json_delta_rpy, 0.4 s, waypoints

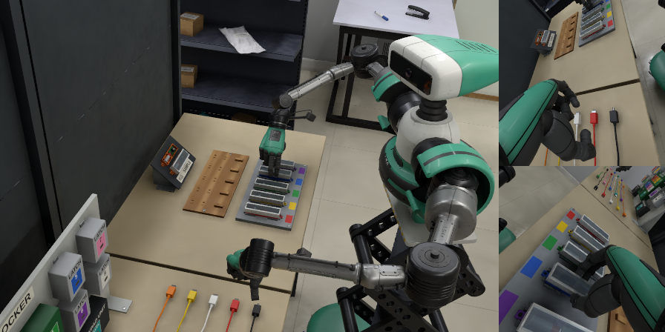R 386 -267 883, 1 5 -100, 26 96 5, 26, tips 14 26 124, 23 68 126, 6 68 125, -10 43 56, -22 42 51. L 491 311 959, 0 0 -100, -17 98 0, 25, tips 16 -19 106, 16 -74 108, 7 -44 74, -10 -40 66, -21 -39 59. Base. Camera 578 1225 1946, -6 -82 -57, -100 3 6

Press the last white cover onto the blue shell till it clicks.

{"right": {"position": {"x": 0.2, "y": -0.2, "z": -4.8}, "rotation": {"roll": 0.0, "pitch": 0.2, "yaw": 0.0}, "grip": 0.12, "thumb": {"thumb_x": 0.7, "thumb_y": 11.2, "thumb_z": -2.9}, "index": {"index_x": -0.4, "index_y": -5.1, "index_z": -0.9}, "middle": {"middle_x": -0.6, "middle_y": -5.6, "middle_z": -1.3}, "ring": {"ring_x": -0.1, "ring_y": 0.2, "ring_z": -0.1}, "little": {"little_x": 0.4, "little_y": 0.0, "little_z": -0.1}}, "left": {"position": {"x": -0.1, "y": 0.0, "z": 0.0}, "thumb": {"thumb_x": 0.1, "thumb_y": 0.6, "thumb_z": 0.4}, "index": {"index_x": -0.4, "index_y": 0.0, "index_z": -0.1}, "middle": {"middle_x": 0.0, "middle_y": 0.0, "middle_z": 0.1}, "ring": {"ring_x": -0.1, "ring_y": -0.2, "ring_z": 0.1}, "little": {"little_x": 0.3, "little_y": 0.0, "little_z": 0.0}}, "base": {"forward": 0.0, "left": -0.1, "turn_left": 0.0}}
